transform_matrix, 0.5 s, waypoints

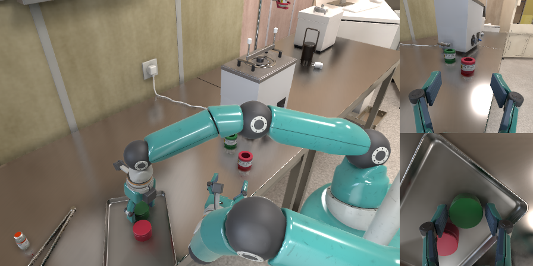R 668 -56 26, 13 -8 -99, -53 -85 0, 60. L 417 -152 80, -22 -98 0, -98 22 0, 78. Camera 420 463 710, 11 -80 -60, -99 -14 0
right matrix: 0.837 -0.531 0.131 0.668 -0.524 -0.848 -0.082 -0.056 0.155 0.000 -0.988 0.026; gripper: 0.060
left matrix: 0.004 -0.976 -0.220 0.417 0.003 0.220 -0.976 -0.152 1.000 0.004 0.004 0.080; gripper: 0.078

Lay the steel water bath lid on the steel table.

right matrix: 0.773 -0.602 0.201 0.662 -0.602 -0.796 -0.068 -0.063 0.201 -0.068 -0.977 0.102; gripper: 0.036
left matrix: 0.002 -0.976 -0.220 0.417 0.004 0.220 -0.976 -0.152 1.000 0.001 0.004 0.081
